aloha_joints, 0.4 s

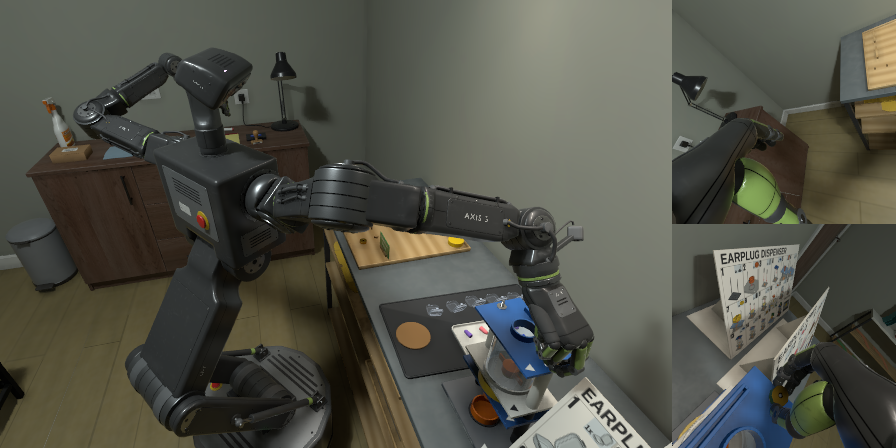R joints 35 129 -64 86 86 -67 87, 119 -769 276, 0 3 -100, -40 -92 -2, 17, tips 14 31 124, 25 64 125, 6 62 125, -10 40 59, -21 40 54. L joints 62 115 -35 112 109 -75 7, 312 483 385, 0 0 -100, -100 0 0, 96, tips 15 12 123, 21 -106 124, 4 -106 125, -13 -107 122, -28 -104 102. Torso joints 395. Base. Camera -415 -793 815, 61 57 -55, 67 -74 -3
[1.076, 2.006, -0.612, 1.950, 1.895, -1.304, 0.116, 1.00, 0.015, 0.012, 0.123, 0.021, -0.106, 0.124, 0.004, -0.106, 0.125, -0.013, -0.107, 0.122, -0.028, -0.104, 0.102, 0.616, 2.247, -1.125, 1.506, 1.505, -1.171, 1.512, 0.17, 0.014, 0.031, 0.124, 0.025, 0.064, 0.125, 0.006, 0.062, 0.125, -0.010, 0.040, 0.059, -0.021, 0.040, 0.054, 0.395, 0.000, 0.000, 0.000]

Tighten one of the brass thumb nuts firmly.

[1.079, 2.009, -0.612, 1.952, 1.897, -1.304, 0.115, 1.00, 0.015, 0.012, 0.123, 0.021, -0.106, 0.124, 0.004, -0.106, 0.125, -0.013, -0.107, 0.122, -0.028, -0.104, 0.102, 0.295, 2.024, -0.811, 1.104, 1.625, -1.679, 2.022, 0.02, 0.017, 0.048, 0.119, 0.023, 0.055, 0.122, 0.006, 0.054, 0.121, -0.010, 0.041, 0.057, -0.021, 0.040, 0.052, 0.395, 0.000, 0.000, 0.000]
